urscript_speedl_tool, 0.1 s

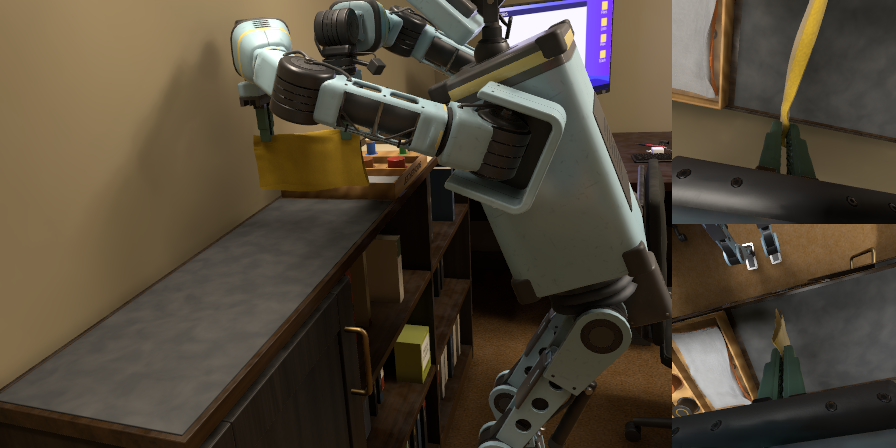R -1 246 1265, 1 100 1, -37 1 -93, 2. L -174 248 1335, 0 100 0, -37 0 -93, 8. Base. Camera 429, -3 33 94, 100 10 0

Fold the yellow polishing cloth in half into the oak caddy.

speedl(in_tool([0.000, 0.000, 0.000, 0.00, 0.00, 0.00]), a=5) # right
rq_move(253) # right
speedl(in_tool([0.000, 0.000, 0.000, 0.00, 0.00, 0.00]), a=5) # left
rq_move(244) # left
set_base([0.000, 0.000, 0.00])
